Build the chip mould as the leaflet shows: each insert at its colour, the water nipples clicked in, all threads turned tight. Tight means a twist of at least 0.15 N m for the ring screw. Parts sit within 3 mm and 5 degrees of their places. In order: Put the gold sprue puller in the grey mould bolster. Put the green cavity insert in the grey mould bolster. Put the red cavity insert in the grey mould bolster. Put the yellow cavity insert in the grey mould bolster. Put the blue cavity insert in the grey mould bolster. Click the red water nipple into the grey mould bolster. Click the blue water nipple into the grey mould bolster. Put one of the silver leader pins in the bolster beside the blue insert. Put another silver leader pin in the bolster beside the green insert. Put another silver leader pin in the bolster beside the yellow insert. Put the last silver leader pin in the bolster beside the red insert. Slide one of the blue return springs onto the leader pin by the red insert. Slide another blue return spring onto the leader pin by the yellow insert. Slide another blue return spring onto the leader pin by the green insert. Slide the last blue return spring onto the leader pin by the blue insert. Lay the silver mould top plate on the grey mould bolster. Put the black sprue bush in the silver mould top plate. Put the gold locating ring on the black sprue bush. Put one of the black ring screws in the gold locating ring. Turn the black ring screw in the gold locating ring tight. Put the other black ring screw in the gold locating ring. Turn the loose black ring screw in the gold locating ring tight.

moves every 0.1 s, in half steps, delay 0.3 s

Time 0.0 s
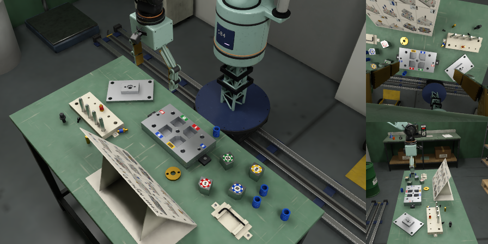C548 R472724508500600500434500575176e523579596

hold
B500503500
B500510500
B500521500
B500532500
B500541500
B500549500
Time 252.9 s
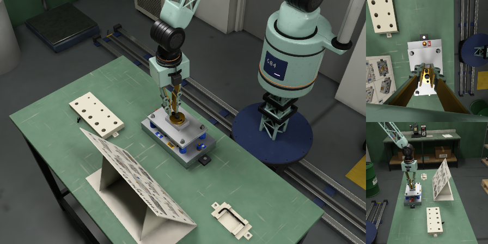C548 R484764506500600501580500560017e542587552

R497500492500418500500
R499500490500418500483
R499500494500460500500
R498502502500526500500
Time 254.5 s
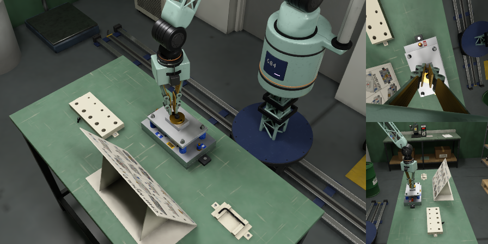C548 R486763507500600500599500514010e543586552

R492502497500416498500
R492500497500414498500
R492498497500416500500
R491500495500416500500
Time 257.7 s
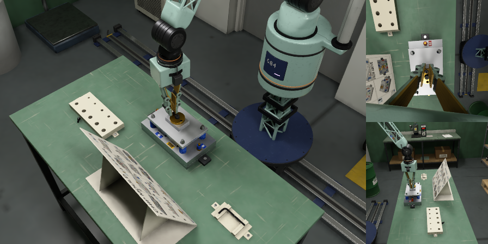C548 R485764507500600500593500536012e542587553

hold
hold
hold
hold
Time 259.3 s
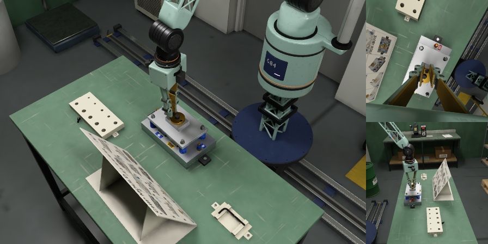C548 R484764505500600500541500591017e542588552

R500500500500482502500
hold
R500500498500502500500
hold
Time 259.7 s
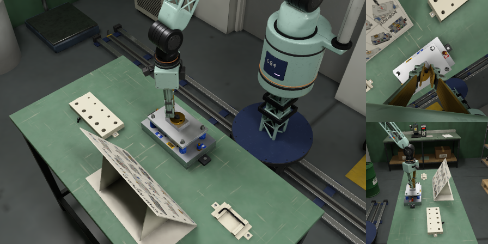C548 R483764504500600500504500600017e542588551

R500500500
R500500500500500500483
R500498502
R502498502500506500500
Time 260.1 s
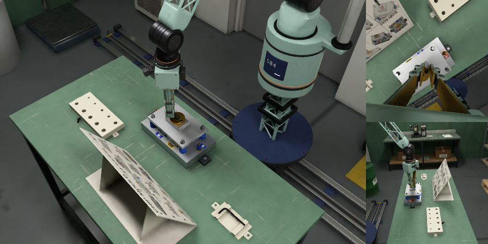C548 R483764504500600500505500600017e542588551

R503498506500534500500
R503498508500564500500
R503498508502582498500
R505498508502586498500
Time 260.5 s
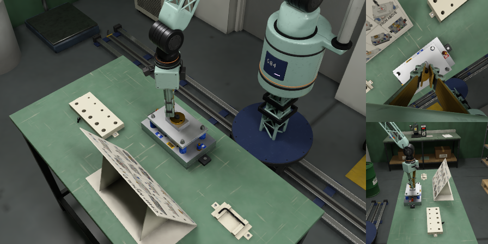C548 R483764504500600500514500599012e542588552

R505498506502584500500
R507496505500584500500
R506498503500584498500
R506498503500584498500
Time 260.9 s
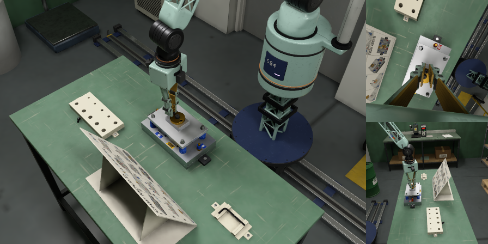C548 R484764506500600500568500574012e542587552

R506498501500584500500
R506496501500580500510
R504498500500552500505
hold
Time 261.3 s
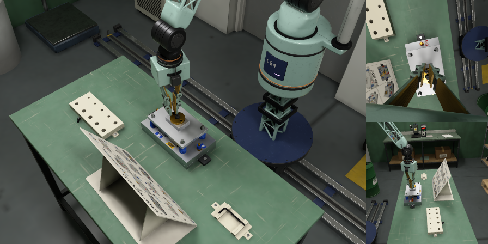C548 R486764507500600500598500522012e543586553

hold
R498498498498500500500
hold
hold
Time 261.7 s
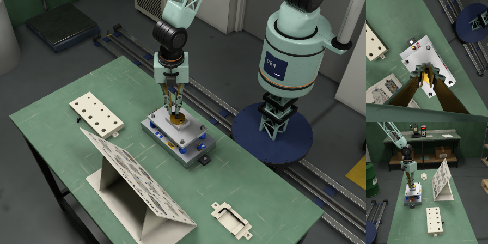C548 R487764507500600501600500499012e543586552

R500498498
R502498498500494500500
R498500498500466500500
R494500499500434500500
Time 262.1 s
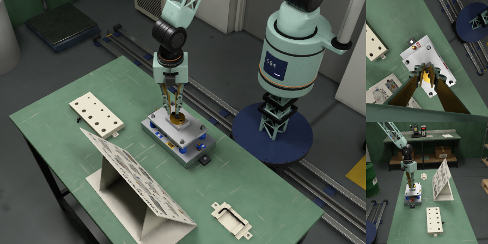C548 R486764507500600500600500498017e543586553

R492500499500418500500
R492500497500416500500
R492500497500416500500
R493500495500416500500
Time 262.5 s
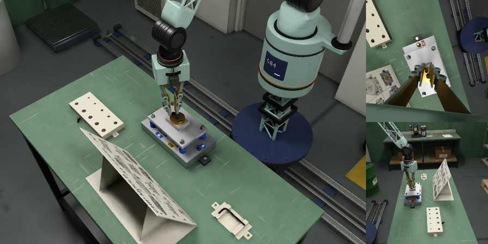C548 R485763506500600500593500537017e543587553

R495500494500416500500
R497502492500416500500
R497500492500418500500
R497500492500424500500
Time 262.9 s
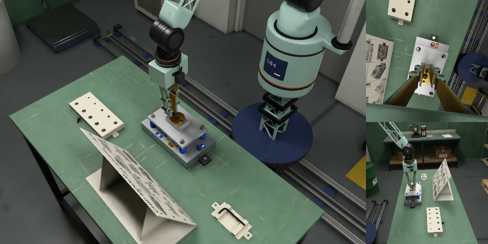C548 R484763505500600500554500584017e542587552

R500500496500452500500
R500500498500482500500
hold
hold
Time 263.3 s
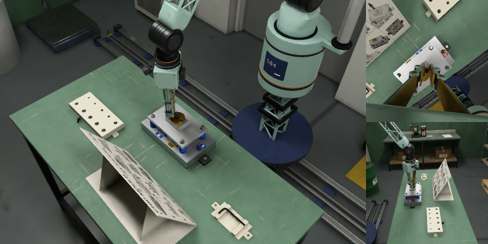C548 R484764504500600500505500600017e542588551

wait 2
R500498500
R500484500
R494472503500498500509
R465470508500484500500
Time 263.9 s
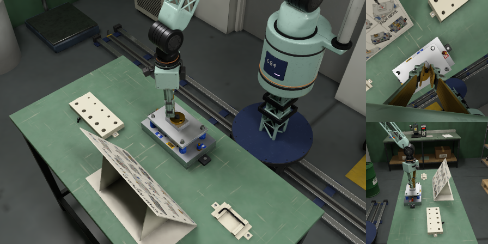C548 R483763504500600500504500600017e542588551

R429480513500470500500
R403498518500462500500
R395514519500458500500
R393526519500458500500
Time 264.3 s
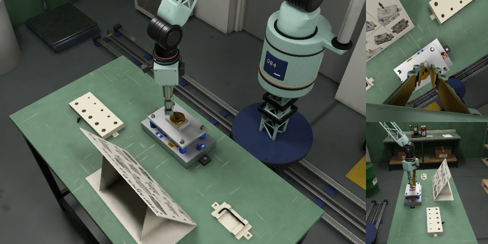C548 R479758505500600500497500600026e540587554

R393530519500456502500
R394530521498456504500
R394532521498458504500
R394532521498458504500
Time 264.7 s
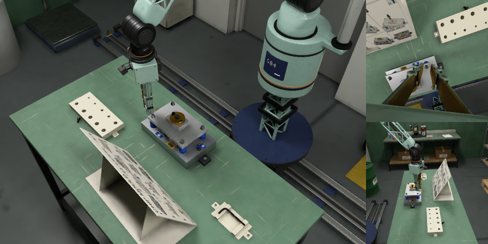C548 R457761508502600500467500594026e526598556

R393530519501456506500
R393530519499456506500
R393532519499458506500
R394532521498458504500
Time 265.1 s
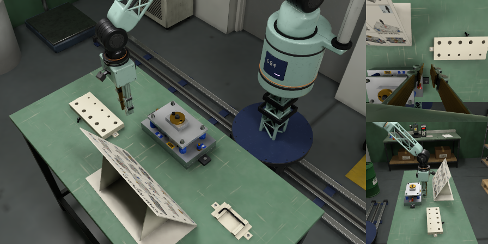C548 R435767512502600500439501579026e512611558

R393532519498458504500
R393534519499456506500
R396534521499458506500
R401538518499460506500
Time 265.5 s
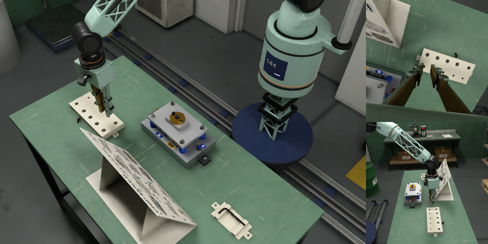C548 R413773516502600500417502556026e499627560

R407540518499464506500
R429538511499472506500
R450532507501480506500
R470526505501488506500
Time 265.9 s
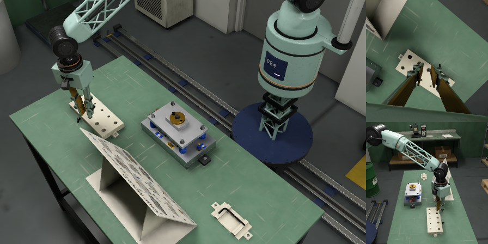C548 R392780520502600500404502529026e487648562

R484520502
R494512501
R498506498
hold
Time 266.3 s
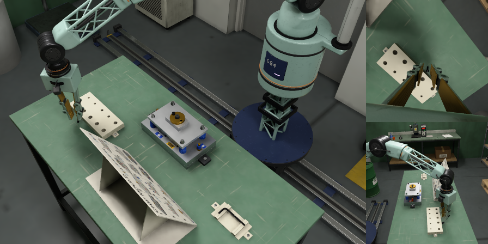C548 R383786522501600500401501516026e483658563

hold
R498516500500498500491
R498530502500496500500
R498538502
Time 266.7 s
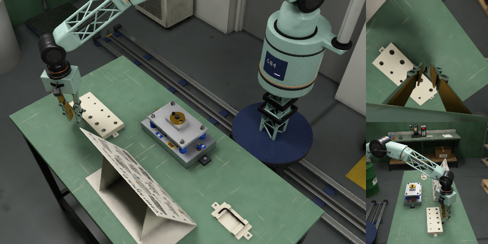C548 R382787521500600500401500516026e484657562

R500528500
R500520498
R500516500
R500508500
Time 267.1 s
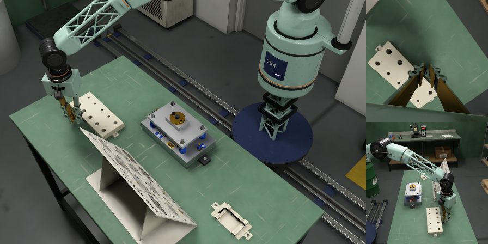C548 R382793522500600500401500514017e482661562

R500504500
hold
R500502500500500500483
hold
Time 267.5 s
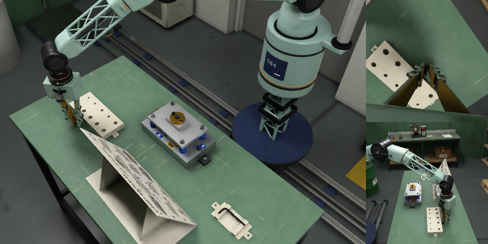C548 R382796522500600500401500515017e482662562

hold
R500498500
hold
hold
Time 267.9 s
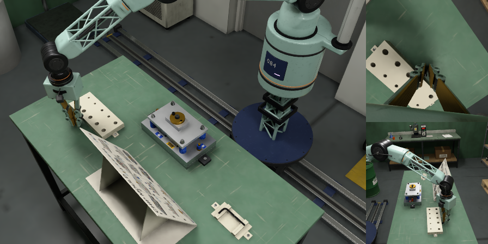C548 R382796522500600500401500515005e482663562

hold
hold
R500492500
R500480500
R500452500
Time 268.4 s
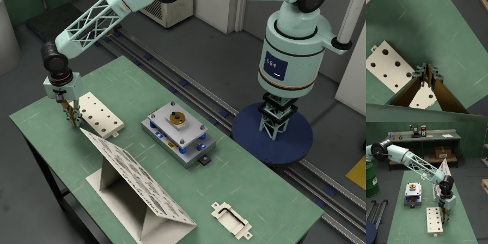C548 R382796522500600500401500515005e482662562

R502424500
R504400502
R506390501
R506388501
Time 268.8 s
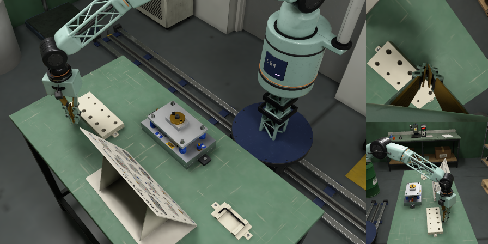C548 R382787522499600500401499515005e484656563

R508386503
R510386503
R512388503
R517390504
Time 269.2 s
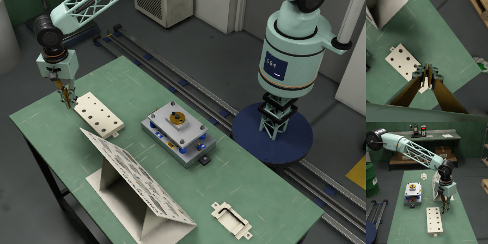C548 R383763522498600500401499515005e489642565

R523390506
R531392507
R537394508
R549398511
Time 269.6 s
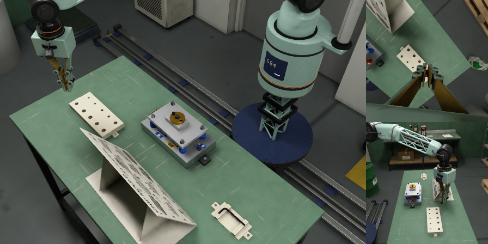C548 R387740523498600499401499515005e495629567

R564410516
R582434520
R597462522
R601504522
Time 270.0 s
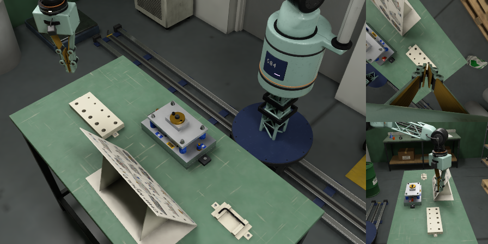C548 R397719525498600499401498515005e506612570

R597538520
R578572516
R562592512
R545604509
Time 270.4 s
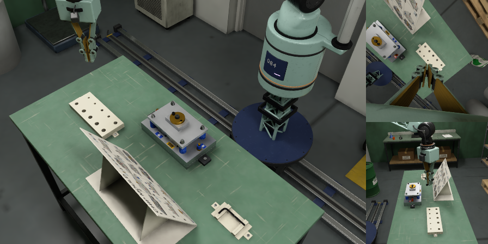C548 R417718530498600499401498515005e521594575

R535608506
R525606505
R521608504
R517612504
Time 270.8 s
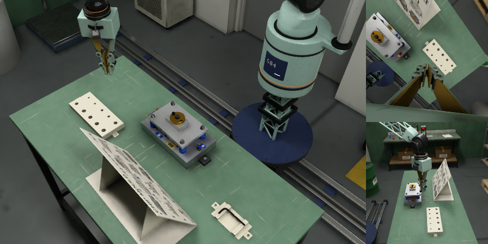C548 R427739532500600500401500515005e520594573

R514612503
R510612503
R506610501
R504610502
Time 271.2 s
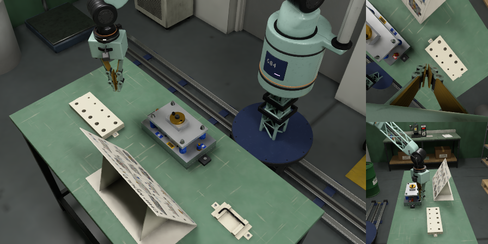C548 R431763533501600500401501515005e514603570

R504602500
R502582500
R500560500
R500538500
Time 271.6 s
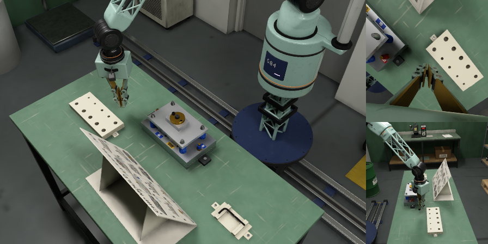C548 R432788533501600500401501515005e505615566

R500522500
R500512500
R500506500
hold
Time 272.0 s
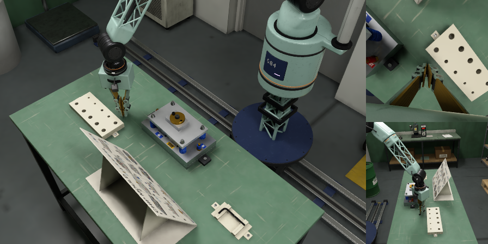C548 R432795533500600500401500515005e502620564

hold
hold
R500500500500500500512
hold
hold
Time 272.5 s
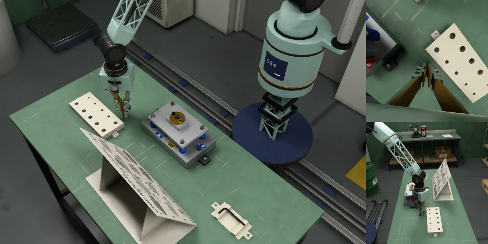C548 R432796533500600500401500515005e502621564

hold
R500490500
R500474500
R500460504504512500513
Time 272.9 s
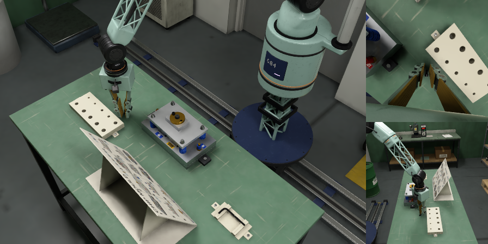C548 R432796533500600500401500515018e502621564

R501456508512534497500
R501464510519552492500
R501476510523562490500
R503488512525568485500
